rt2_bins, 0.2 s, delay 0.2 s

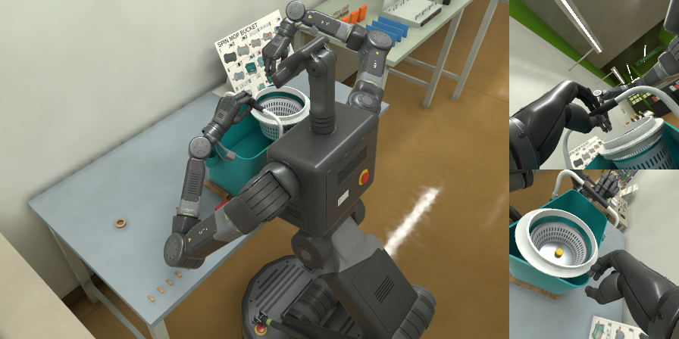R 452 -330 985, 0 0 -100, 7 100 0, 18, tips 15 30 124, 24 63 125, 7 63 125, -10 40 66, -22 39 60. L 358 -74 1030, 1 -97 -26, -1 26 -97, 12, tips 15 -34 124, 23 -61 124, 6 -61 125, -10 -43 56, -22 -41 51. Base. Camera -377 753 1848, 46 -53 -71, -76 -65 0

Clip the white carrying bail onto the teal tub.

0 128 128 128 128 128 128 207 128 128 128 128 128 128 128 128 128 128 128 128 128 128 128 128 128 128 128 128 128 255 127 132 130 129 126 129 128 126 129 128 128 128 128 128 128 128 128 128
